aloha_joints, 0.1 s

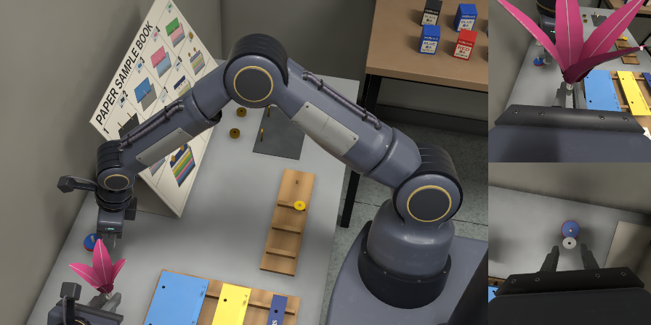R joints -7 60 -3 73 -24 39 6, 628 -132 41, 20 5 -98, 25 -97 0, 42. L joints 34 73 57 78 -24 52 -82, 556 32 104, -4 -82 -57, -100 5 0, 12. Torso joints 531. Base. Camera 208 493 1134, 14 -61 -78, -98 -22 0
[0.591, 1.273, 0.994, 1.363, -0.419, 0.906, -1.428, 0.10, -0.122, 1.042, -0.060, 1.272, -0.411, 0.684, 0.105, 0.38, 0.531, 0.000, 0.000, 0.000]

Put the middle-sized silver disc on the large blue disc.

[0.591, 1.273, 0.994, 1.364, -0.419, 0.905, -1.428, 0.00, -0.116, 1.087, -0.063, 1.233, -0.408, 0.688, 0.109, 0.35, 0.531, 0.000, 0.000, 0.000]
